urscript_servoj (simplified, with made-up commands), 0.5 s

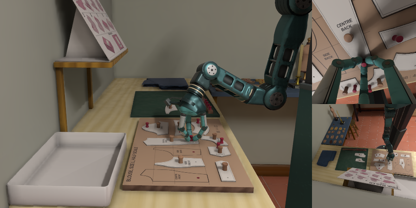R joints -69 3 116 19 -84 153, 176 349 35, 0 0 -100, 17 -99 0, 10, tips 0 -14 151, 11 7 151, -12 7 151. Torso joints 673. Base. Camera -716 971 455, 85 -46 -27, -47 -88 0
servoj([-1.2034, 0.0543, 2.0261, 0.3369, -1.4626, 2.6745])
rq_move(237)
set_thumb([0.000, -0.014, 0.151])
set_index([0.011, 0.007, 0.151])
set_middle([-0.012, 0.007, 0.151])
set_torso([0.673])
set_base([0.000, 0.000, 0.0000])

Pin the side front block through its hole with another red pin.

servoj([-1.1860, 0.0828, 2.1036, 0.3427, -1.5667, 2.6995])
rq_move(212)
set_thumb([0.000, -0.021, 0.152])
set_index([0.018, 0.010, 0.152])
set_middle([-0.018, 0.011, 0.152])
set_base([0.000, 0.000, 0.0003])
